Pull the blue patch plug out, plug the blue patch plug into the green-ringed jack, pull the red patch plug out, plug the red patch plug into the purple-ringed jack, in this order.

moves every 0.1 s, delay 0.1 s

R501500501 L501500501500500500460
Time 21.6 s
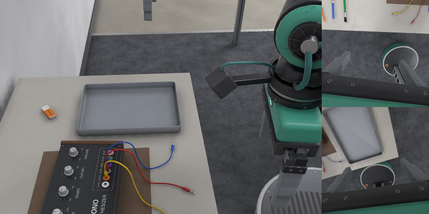C540 R490610489500600500508500600110e562569548 L536597337500600500510500600110e623550302

L502504500500500504460
L502510499501499509460
L503519497501498513460
L504526496501498515460
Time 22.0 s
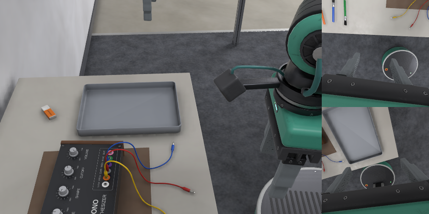C540 R490610489500600500508500600110e562569548 L536599336491600501509500600058e625554300

R502501500 L504527497501499513463
L504524498501500509500
L503522500500500506500
L502521501500500506500e487577499
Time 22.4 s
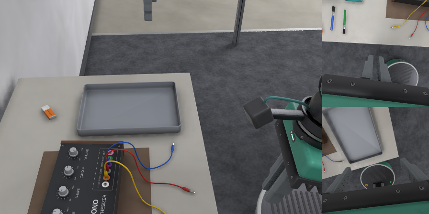C540 R490610489500600500508500600110e562569548 L537610334475597502507500600010e630580292

L502523500500499506500e487583505
L501535501501499509500e496582512
R502500501 L497545504500499511500e506572516
L487546513500498510500
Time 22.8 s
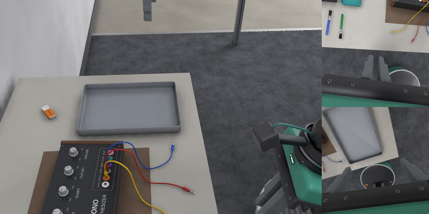C540 R490610489500600500508500600110e562569548 L536622335463593503506499600010e626615294

L476537522500499508500e492521509
L469526529e474505507
L465517533500500502500e462497507
L463509533
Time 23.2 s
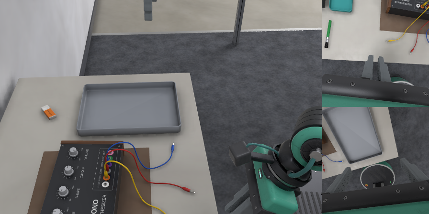C540 R490610489500600500508500600110e562569548 L525637344455589502505500600010e623630299

L462506535
L461503538500499500500
L460502539
R501501501 L460501538
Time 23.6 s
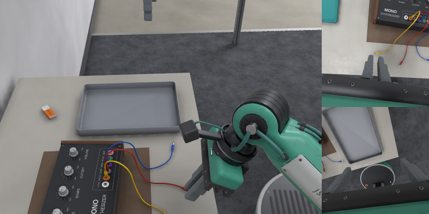C540 R490610489500600500508500600110e562569548 L508639358455589502504500600010e602635308

L460502537
L460502536500499501500
L460502537
L461503537
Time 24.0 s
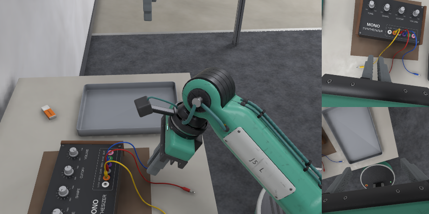C540 R490610489500600500508500600110e562569548 L490640374455589501503500600010e582639324

L460504537
L460506536500499501500
L460508535
L464512533
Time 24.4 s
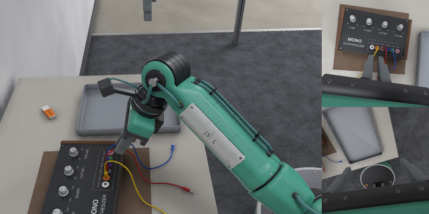C540 R490610489500600500508500600110e562569548 L473642389455589501502500600010e567638341

L468515529500499500500
L476519521
L485521514
L492519507
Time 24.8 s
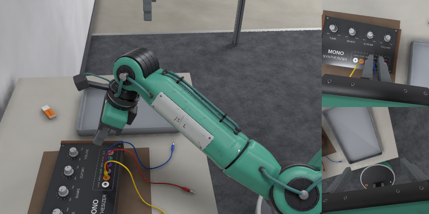C540 R490610489500600500508500600110e562569548 L460649400455590500501500600010e559637356

L497515502
L500508501500500501500
L501504500
hold
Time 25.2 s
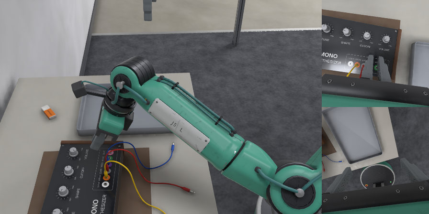C540 R490610489500600500508500600110e562569548 L458654402455589500501500600010e559638358

hold
L501500500
hold
hold
L502500500
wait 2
L505506499500499500500
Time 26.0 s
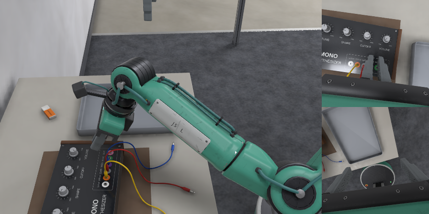C540 R490610489500600500508500600110e562569548 L458654402455589500501500600010e559639358

L508511498
L509515498
L506516498
L505518499
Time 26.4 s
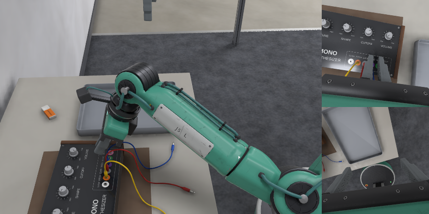C540 R490610489500600500508500600110e562569548 L460658401455589500500500600010e561641356

L504517499
L506515499
L506511500
L506508500
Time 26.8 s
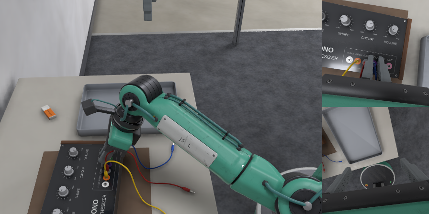C540 R490610489500600500508500600110e562569548 L462665400455589500500500600010e564645355

L505506500
hold
L501501501
hold
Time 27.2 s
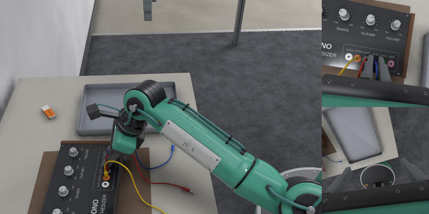C540 R490610489500600500508500600110e562569548 L464667400455589500500500600010e565646354

hold
hold
L501500500500500500490
hold
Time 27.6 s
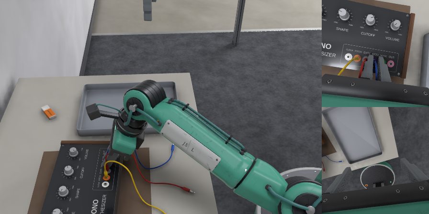C540 R490610489500600500508500600110e562569548 L463668400455589500500500600010e565647355

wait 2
L501499501
L501497501
L501495500
L501491500
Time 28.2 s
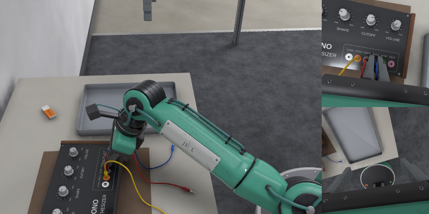C540 R490610489500600500508500600110e562569548 L463668400455589500500500600006e565646354

L501487500
L501487501
L501492503
L502498506
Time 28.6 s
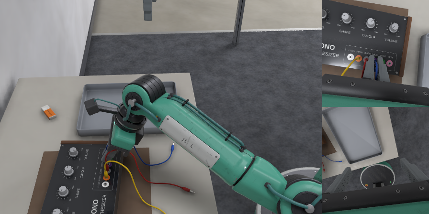C540 R490610489500600500508500600110e562569548 L463663400455589500500500600006e564645354

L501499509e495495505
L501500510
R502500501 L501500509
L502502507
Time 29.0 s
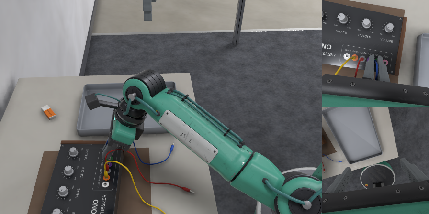C540 R490610489500600500508500600110e562569548 L463663403455589500500500600006e563644356

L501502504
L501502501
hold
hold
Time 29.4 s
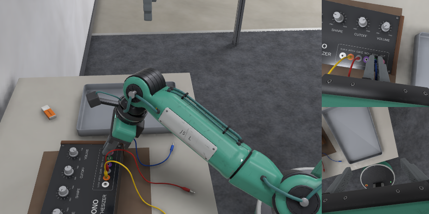C540 R490610489500600500508500600110e562569548 L463663405455589500500500600006e563644357

hold
hold
hold
hold
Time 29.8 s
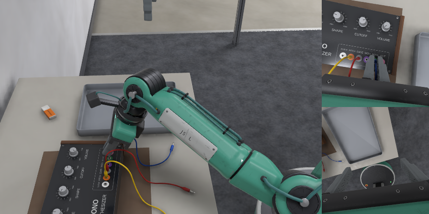C540 R490610489500600500508500600110e562569548 L463663405455589500500500600006e563644357

L501502501
L501504501
L501506500
L501506500
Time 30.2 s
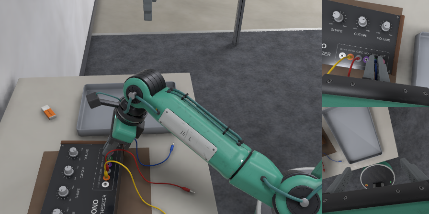C540 R490610489500600500508500600110e562569548 L463664405455589500500500600006e563645357

L502509500
L502513500
L502516500
L502519500
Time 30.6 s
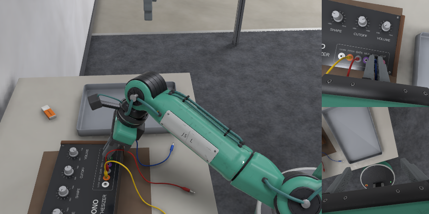C540 R491610489500600500508500600110e562569548 L463665405453588500500500600006e564645357

L502519500
hold
hold
hold
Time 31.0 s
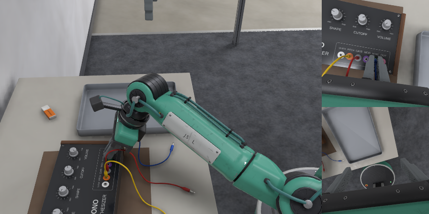C540 R491610489500600500508500600110e562569548 L464666405453588500500500600007e564646357

L500518500
L500520500
L499520500
hold
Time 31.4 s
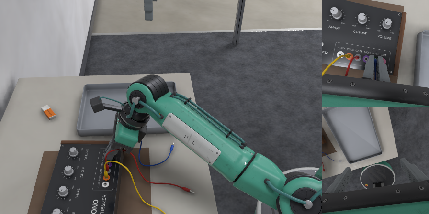C540 R491610489500600500508500600110e562569548 L464667405453588500500500600007e564647357

hold
hold
hold
hold
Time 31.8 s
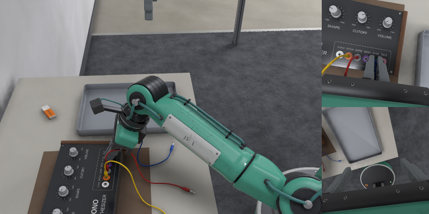C540 R491610489500600500508500600110e562569548 L464668405453589500500500600006e564647357

hold
L499507500
L499502500500500499510
L499501500500500499504
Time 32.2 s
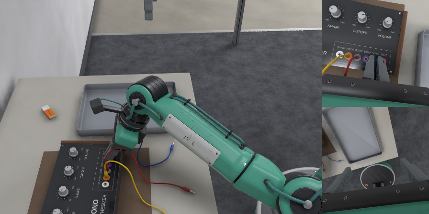C540 R491610489500600500508500600110e562569548 L464668405454589500500500600006e564647357

hold
hold
hold
hold
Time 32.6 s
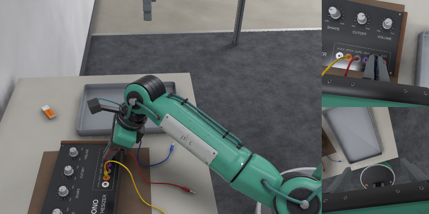C540 R490610489500600500508500600110e562569548 L463668405454589500500500600006e564646357

hold
hold
hold
L499498500
